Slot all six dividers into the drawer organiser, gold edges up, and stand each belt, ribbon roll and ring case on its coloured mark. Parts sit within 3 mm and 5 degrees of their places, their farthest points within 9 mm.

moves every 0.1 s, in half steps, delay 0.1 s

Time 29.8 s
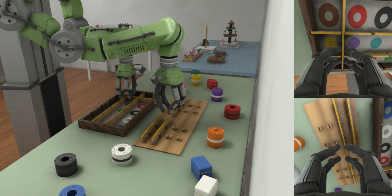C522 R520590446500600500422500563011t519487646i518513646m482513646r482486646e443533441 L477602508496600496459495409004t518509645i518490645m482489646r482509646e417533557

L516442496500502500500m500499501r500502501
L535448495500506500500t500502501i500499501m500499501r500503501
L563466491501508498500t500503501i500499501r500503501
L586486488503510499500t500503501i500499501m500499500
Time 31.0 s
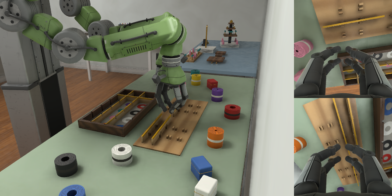C522 R520590446500600500423500563011t519487646i518513646m482513646r482486646e443533441 L525591502497600498441497419010t518513646i518487647m482487646r482513646e459535531

L609498484502514497500
L609500484502514497500
L610498483500514496500
L607500483500512496500
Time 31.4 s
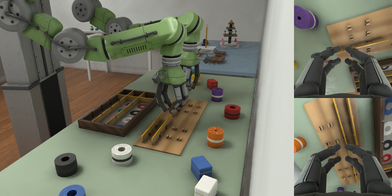C522 R520590446500600500423500563011t519487646i518513646m482513646r482486646e443533441 L548591499497600500433498426010t518513646i518487647m482487646r482513646e480531524

L596498486500512496500
L581500487500510496500
L556500491500508496500
L534500494
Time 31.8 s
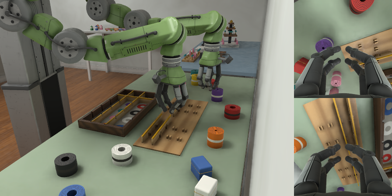C522 R520590446500600500423500563011t519487646i518513646m482513646r482486646e443533441 L567590496498600500428499431010t518513646i518487647m482487646r482513646e496523520

L513500498501502498500
hold
Le497530501
hold
